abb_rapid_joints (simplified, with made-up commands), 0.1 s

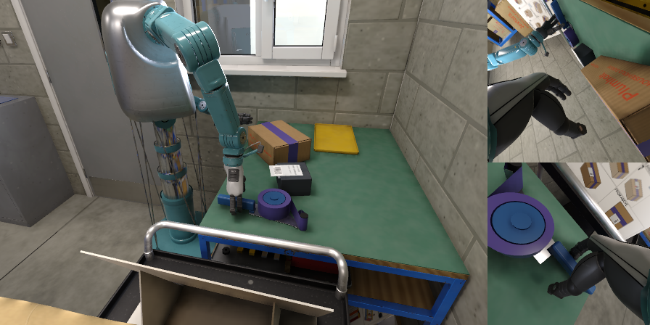R joints 39 88 -108 98 -129 35 -17, 141 -549 852, 21 31 -93, -50 -78 -37, 69, tips 22 6 125, 22 85 125, 6 94 119. L joints 7 2 -61 83 35 5 -113, 352 -179 986, 93 -36 -11, 35 93 -7, 70, tips 15 -5 124, 21 -89 125, 4 -89 125. Torso joints 473. Base. Camera -134 -1227 1409, 35 80 -49, 91 -41 -3
T_ROB_R: MoveAbsJ [38.9,87.6,-107.9,97.8,-129.1,35.3,-17.1], v10, fine, tool0;
T_ROB_R: g_MoveTo 69.2;
T_ROB_R: Set_thumb [22.1,5.6,124.7];
T_ROB_R: Set_index [21.8,85.5,125.5];
T_ROB_R: Set_middle [6.0,94.1,119.1];
T_ROB_L: MoveAbsJ [6.9,1.9,-61.0,82.8,35.3,4.7,-112.7], v10, fine, tool0;
T_ROB_L: g_MoveTo 69.6;
T_ROB_L: Set_thumb [15.1,-4.6,124.1];
T_ROB_L: Set_index [21.3,-89.2,125.3];
T_ROB_L: Set_middle [3.7,-89.4,125.1];
Set_torso [472.8];
Set_base [0.0,0.0,0.0];

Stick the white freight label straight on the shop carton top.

T_ROB_R: MoveAbsJ [39.7,90.8,-106.7,101.3,-128.5,37.2,-18.7], v150, fine, tool0;
T_ROB_R: g_MoveTo 64.8;
T_ROB_R: Set_thumb [21.6,5.6,124.3];
T_ROB_R: Set_index [21.7,82.7,125.2];
T_ROB_R: Set_middle [6.3,88.1,121.2];
T_ROB_L: Set_thumb [14.9,-4.7,124.1];
T_ROB_L: Set_middle [4.1,-89.2,125.2];
Set_base [0.0,-0.1,0.0];
